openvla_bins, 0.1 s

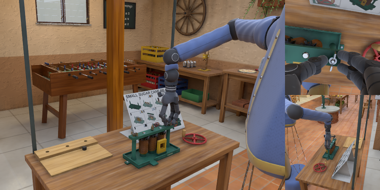R 146 148 1424, -3 96 27, 73 -16 67, 20, tips 0 -21 177, 15 20 178, -15 22 178. Base. Camera 685, 3 -96 -27

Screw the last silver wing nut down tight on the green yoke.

128 128 128 128 128 128 19 128 129 128 128 127 128 128 127 128 128 128 128
